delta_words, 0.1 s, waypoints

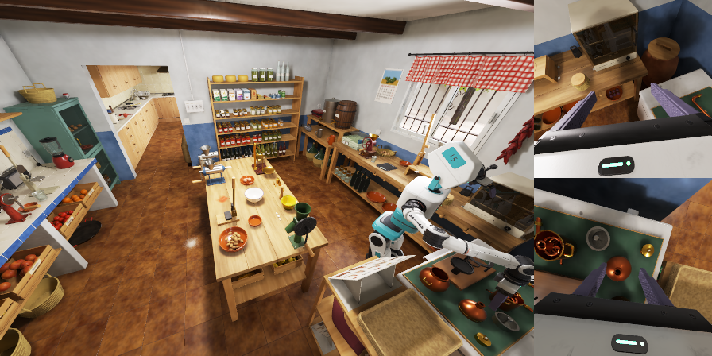R 1145 979 389, 9 98 -16, -91 1 -42, 76. L 1528 744 1003, 70 71 7, 11 0 -99, 128. Base. Camera 1172, 1 55 83, 100 -1 0

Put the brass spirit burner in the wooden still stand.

R left 42 down 56 near 73 tipaway 4 cw 3 tipleft 2 close 3 L right 0 tipaway 0 B500500500
